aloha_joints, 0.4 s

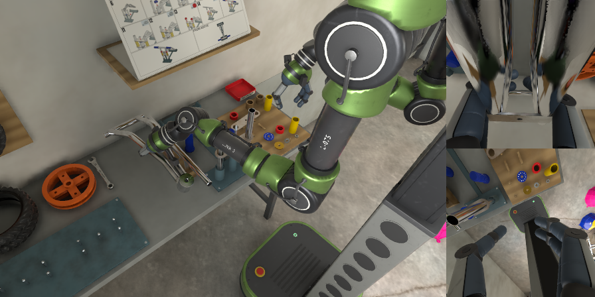R joints -29 -16 138 22 -88 150, 322 -39 283, -1 -1 -100, -42 -91 1, 47, tips 0 -32 145, 12 31 147, -12 32 147. L joints 8 -6 99 -40 -58 -83, 552 337 152, 54 -2 -84, 11 99 5, 8, tips 0 13 142, 12 -12 143, -12 -14 143. Torso joints 795. Base. Camera -62 656 960, 44 -46 -77, -69 -72 4
[0.144, -0.097, 1.736, -0.701, -1.017, -1.441, 0.07, 0.000, 0.013, 0.142, 0.012, -0.012, 0.143, -0.012, -0.014, 0.143, -0.507, -0.283, 2.411, 0.389, -1.543, 2.616, 0.37, 0.000, -0.032, 0.145, 0.012, 0.031, 0.147, -0.012, 0.032, 0.147, 0.795, 0.000, 0.000, 0.000]

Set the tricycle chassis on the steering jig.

[-0.088, -0.017, 1.941, -0.723, -1.505, -1.562, 0.00, 0.000, 0.001, 0.137, 0.012, -0.006, 0.142, -0.012, -0.004, 0.141, -0.506, -0.284, 2.411, 0.389, -1.541, 2.615, 0.37, 0.000, -0.032, 0.145, 0.012, 0.031, 0.147, -0.012, 0.032, 0.147, 0.795, 0.000, 0.000, 0.000]
